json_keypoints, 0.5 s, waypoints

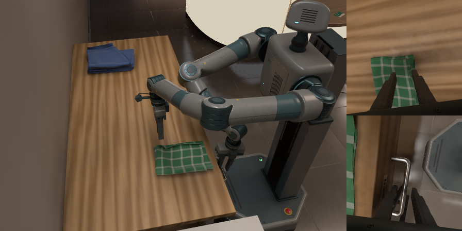R 366 140 729, 14 0 -99, -99 1 -14, 35. L 653 26 922, 0 17 -99, -4 -98 -17, 39. Base. Camera 809 1012 1972, -16 -71 -68, -98 21 0
{"right": {"points": [349.1, 139.9, 847.4, 393.2, 139.3, 732.4, 338.5, 139.9, 724.8]}, "left": {"points": [653.2, 5.6, 1040.4, 652.0, -3.3, 917.1, 654.5, 55.2, 927.2]}, "base": [0.0, 0.0, 0.000]}

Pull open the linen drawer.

{"right": {"points": [352.6, 140.3, 820.6, 396.6, 140.0, 705.7, 342.0, 140.5, 698.0]}, "left": {"points": [653.3, 5.6, 1040.5, 652.0, -3.5, 917.2, 654.5, 55.5, 927.4]}, "base": [0.0, 0.0, -0.001]}
